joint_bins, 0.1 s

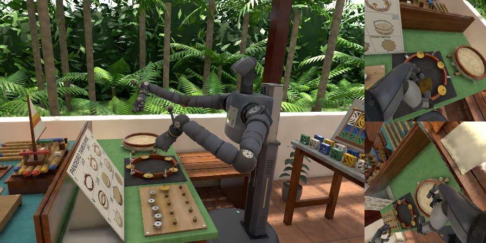R joints 78 42 -41 45 97 -96 66, 658 -319 233, -13 95 -27, 57 -15 -81, 35, tips 15 13 110, 15 81 111, 6 44 74, -10 40 66, -21 39 59. L joints 55 53 -44 109 83 -73 71, 522 147 141, -25 -71 -66, -92 -5 40, 22, tips 17 -20 107, 17 -71 108, 6 -44 65, -10 -42 58, -21 -41 53. Torso joints 609. Base. Camera 652 1300 581, -17 -95 -26, -99 17 4

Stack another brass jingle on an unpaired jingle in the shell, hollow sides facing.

136 122 125 109 124 122 120 92 128 128 128 128 128 128 128 128 128 128 128 128 128 128 128 130 129 125 133 120 125 125 18 128 128 128 128 128 128 128 128 128 128 128 128 128 128 128 128 128 128 128
